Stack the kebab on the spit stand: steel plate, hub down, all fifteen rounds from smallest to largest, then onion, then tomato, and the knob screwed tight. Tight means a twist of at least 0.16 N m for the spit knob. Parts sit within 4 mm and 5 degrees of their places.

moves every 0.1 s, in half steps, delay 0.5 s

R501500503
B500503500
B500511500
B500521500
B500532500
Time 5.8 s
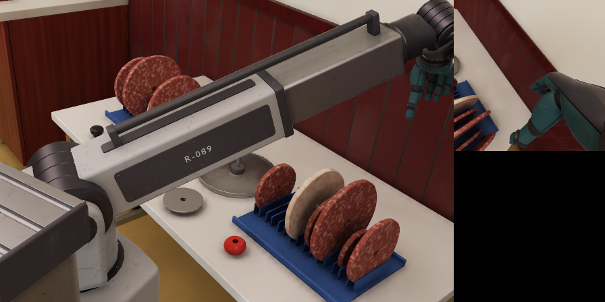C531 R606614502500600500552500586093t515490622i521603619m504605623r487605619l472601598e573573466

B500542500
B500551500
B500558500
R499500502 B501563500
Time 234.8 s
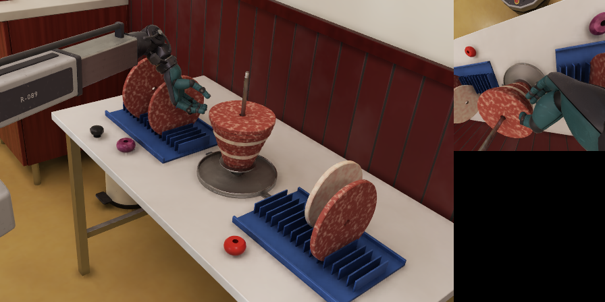C531 R494667594595520475478597495030t515526622i520573623m504569623r488569620l472580607e441628588

R531482457543544486500l500497500
R536486455543544486500
R541490454541544485500l500498500
R546494454541544485500l500498500
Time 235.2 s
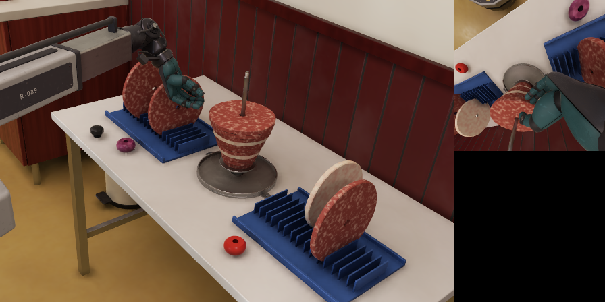C531 R490661587588522457489596525027t515526622i521569623m504568623r488569620l472576607e440623582

R548496455541544485500
R550498454541546485500
R554498456541546485500
R556498456541546485500
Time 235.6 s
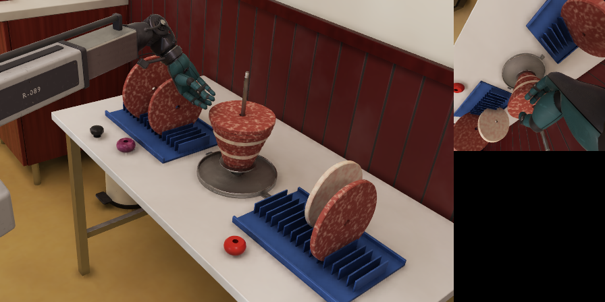C531 R496658577573530439511583554027t515526622i521569623m504568623r488569620l472573608e445618574

R557496457539546484500
R557498457539546484500
R558498460539544484500
R558498460539546486500
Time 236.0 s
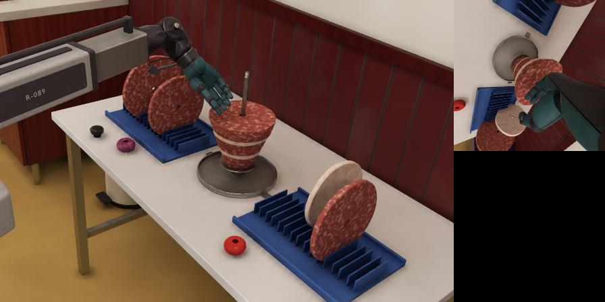C531 R505657567555544429539561568027t515526622i521569623m504568623r488569620l472571608e454616564

R560498461539546486500
R562500462539546486500
R563500460539546484500
R563500460539548484500
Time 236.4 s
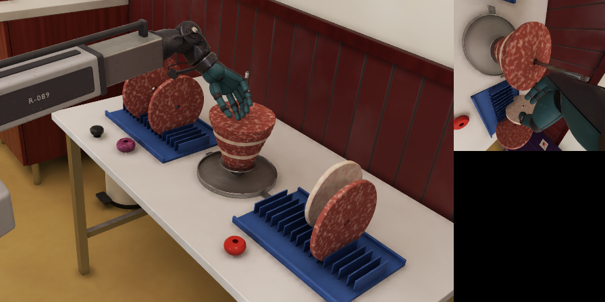C531 R516657558536561429568536564027t515526622i521569623m504568623r488569620l472571608e465615556

R563500460539546486500
R562500462539546486500
R562502462539546486500
R562504462539548486500
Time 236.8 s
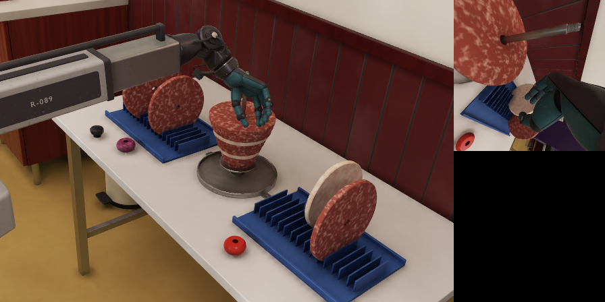C531 R528657550520577440589512544027t515526622i521569623m504568623r488569620l472571608e476614549

R562504462539548486500
R562504462539548484500
R562504462537548485500
R562506462539548486500
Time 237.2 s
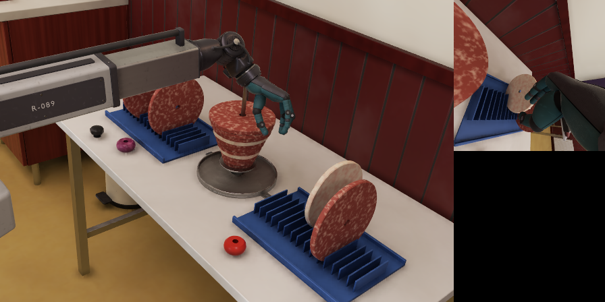C531 R541658543510591459599494512027t515526622i521569623m504568623r488569620l472571608e488614541

R561508464539546486500
R560510465536546487500
R557512468536544487500
R547512474530536489500
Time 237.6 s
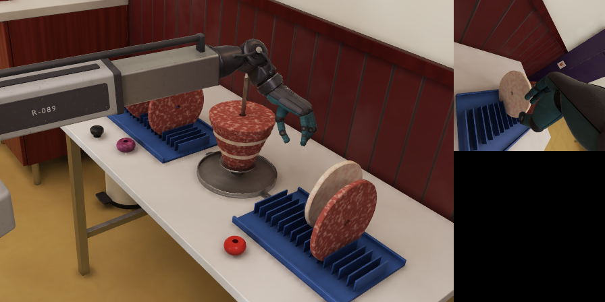C531 R554659535510598484596486474027t515526622i521569623m504568623r488569620l472571608e500614534

R536510478522528491500
R525508486516520495500
R515506492511514496500
hold
